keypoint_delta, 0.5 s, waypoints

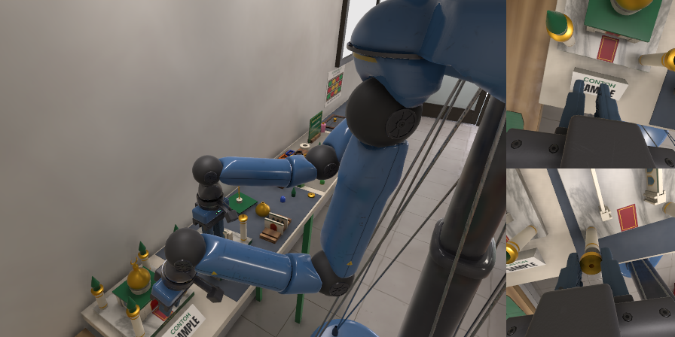R -113 615 666, 0 100 0, 60 0 80, 27. L -195 631 467, -30 94 16, 49 1 87, 18. Base. Camera 754, 0 50 86, 100 1 0

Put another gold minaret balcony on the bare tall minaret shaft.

R500506500516499522484499478 B500500500
